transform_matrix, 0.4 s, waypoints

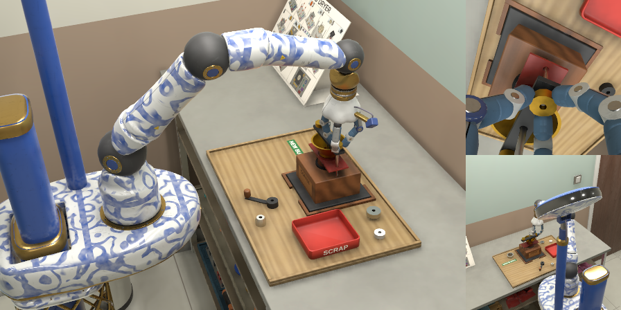R 571 -56 188, 0 13 -99, -100 8 1, 19, tips 0 -17 147, 15 8 146, -15 9 146. Base. Camera -11 -1308 1115, 20 80 -57, 96 -28 -6
matrix: -0.078 -0.997 0.002 0.571 -0.989 0.077 0.126 -0.056 -0.125 0.008 -0.992 0.188; gripper: 0.019; thumb: 0.000 -0.017 0.147; index: 0.015 0.008 0.146; middle: -0.015 0.009 0.146
base: 0.000 0.000 0.000

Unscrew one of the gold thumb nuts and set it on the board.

matrix: -0.013 -1.000 0.002 0.571 -0.992 0.013 0.129 -0.056 -0.129 0.000 -0.992 0.188; gripper: 0.004; thumb: 0.000 -0.006 0.141; index: 0.003 0.000 0.139; middle: -0.002 0.003 0.140
